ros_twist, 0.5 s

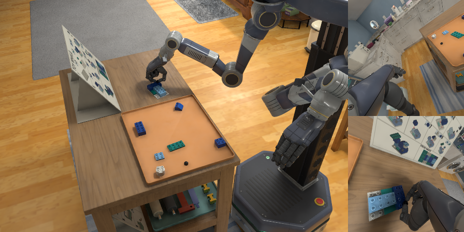R 424 -512 24, -9 9 -99, 70 -70 -13, 4, tips 18 33 106, 18 59 108, 7 45 63, -10 43 56, -22 42 51. L 382 238 180, 0 0 -100, -100 0 0, 96, tips 15 12 123, 21 -106 124, 4 -106 125, -13 -107 122, -28 -104 102. Camera 1009 638 920, -38 -66 -65, -84 53 -5

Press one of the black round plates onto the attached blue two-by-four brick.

right_twist: {linear: {x: 0.000, y: 0.000, z: 0.000}, angular: {x: 0.00, y: 0.00, z: 0.00}}
right_gripper: {position: 0.010}
right_thumb: {thumb_x: -0.002, thumb_y: -0.023, thumb_z: 0.007}
right_index: {index_x: -0.002, index_y: 0.023, index_z: 0.008}
right_middle: {middle_x: 0.000, middle_y: 0.000, middle_z: 0.000}
right_ring: {ring_x: 0.001, ring_y: -0.001, ring_z: -0.001}
right_little: {little_x: 0.000, little_y: 0.000, little_z: 0.000}
left_twist: {linear: {x: 0.000, y: 0.000, z: 0.000}, angular: {x: 0.00, y: 0.00, z: 0.00}}
left_gripper: {position: 0.096}
left_thumb: {thumb_x: 0.000, thumb_y: 0.000, thumb_z: 0.000}
left_index: {index_x: 0.000, index_y: 0.000, index_z: 0.000}
left_middle: {middle_x: 0.000, middle_y: 0.000, middle_z: 0.000}
left_ring: {ring_x: 0.000, ring_y: 0.000, ring_z: 0.000}
left_little: {little_x: 0.000, little_y: 0.000, little_z: 0.000}
